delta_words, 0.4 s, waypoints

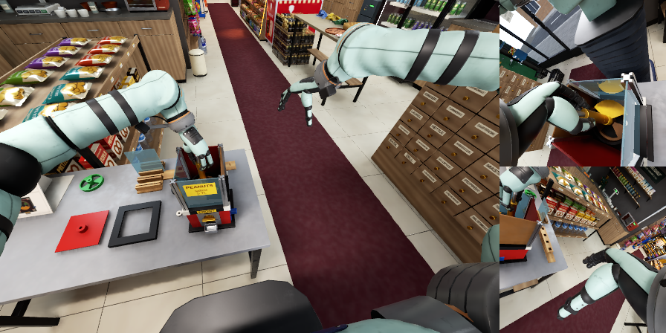R 127 286 437, 0 100 0, -66 0 75, 81, tips 13 -10 103, 18 89 104, 3 90 105. L -139 393 346, -12 99 8, -83 -14 54, 15, tips 13 -24 104, 18 -52 106, 3 -51 106. Base. Head -12 45. Camera 667, 1 76 66, 100 -1 0

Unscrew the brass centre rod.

R left 1t500500500 L away 2 ccw 21 close 15t502479494i499511496m501504498 B500499500 E501500
